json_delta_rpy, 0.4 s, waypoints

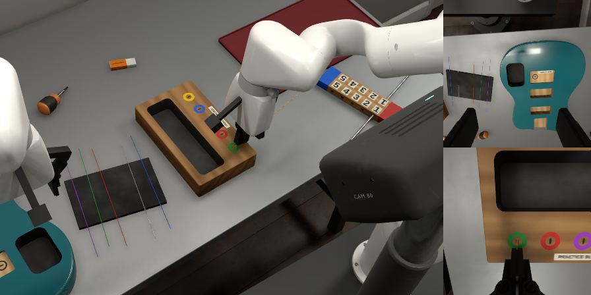R 400 -176 76, -1 11 -99, 100 6 0, 0. L 338 298 288, 0 0 -100, 0 100 0, 89. Camera -248 387 1164, 47 -37 -80, -54 -84 7

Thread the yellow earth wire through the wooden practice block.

{"right": {"position": {"x": -0.7, "y": 14.6, "z": -4.0}, "rotation": {"roll": -0.4, "pitch": -0.1, "yaw": 0.1}}, "left": {"position": {"x": 0.1, "y": 0.2, "z": -0.1}}}
